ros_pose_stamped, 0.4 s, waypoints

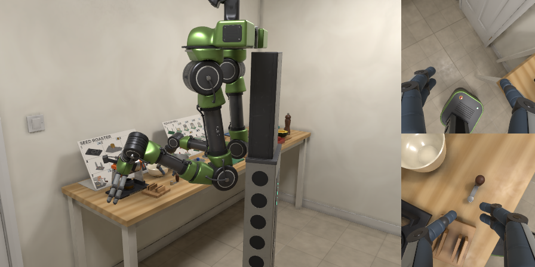R 452 -304 889, 4 -34 -94, -98 -20 4, 41, tips 0 -30 145, 12 29 147, -12 29 147. L 403 322 1053, 40 12 -91, 49 -87 10, 118, tips 0 68 145, 12 -67 147, -12 -67 147. Base. Camera -261 1308 1560, 30 -92 -24, -95 -31 0
right_pose: {position: {x: 0.4519, y: -0.3044, z: 0.8895}, orientation: {x: 0.766, y: -0.619, z: 0.123, w: 0.124}}
right_gripper: {position: 0.0414}
right_thumb: {thumb_x: 0.0000, thumb_y: -0.0297, thumb_z: 0.1453}
right_index: {index_x: 0.0115, index_y: 0.0290, index_z: 0.1468}
right_middle: {middle_x: -0.0115, middle_y: 0.0285, middle_z: 0.1468}
left_pose: {position: {x: 0.4025, y: 0.3220, z: 1.0527}, orientation: {x: -0.942, y: -0.256, z: -0.216, w: 0.006}}
left_gripper: {position: 0.1181}
left_thumb: {thumb_x: 0.0000, thumb_y: 0.0683, thumb_z: 0.1454}
left_index: {index_x: 0.0115, index_y: -0.0667, index_z: 0.1472}
left_middle: {middle_x: -0.0115, middle_y: -0.0670, middle_z: 0.1469}
base: {forward: 0.0000, left: 0.0000, turn_left: 0.000}

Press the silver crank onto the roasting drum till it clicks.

right_pose: {position: {x: 0.4545, y: -0.3092, z: 0.8709}, orientation: {x: 0.752, y: -0.636, z: 0.120, w: 0.126}}
right_gripper: {position: 0.0418}
right_thumb: {thumb_x: 0.0000, thumb_y: -0.0300, thumb_z: 0.1453}
right_index: {index_x: 0.0115, index_y: 0.0293, index_z: 0.1469}
right_middle: {middle_x: -0.0115, middle_y: 0.0289, middle_z: 0.1468}
left_pose: {position: {x: 0.4024, y: 0.3220, z: 1.0527}, orientation: {x: -0.942, y: -0.256, z: -0.216, w: 0.006}}
left_thumb: {thumb_x: 0.0000, thumb_y: 0.0677, thumb_z: 0.1455}
left_index: {index_x: 0.0115, index_y: -0.0665, index_z: 0.1468}
left_middle: {middle_x: -0.0115, middle_y: -0.0673, middle_z: 0.1469}
base: {forward: 0.0000, left: 0.0001, turn_left: 0.000}
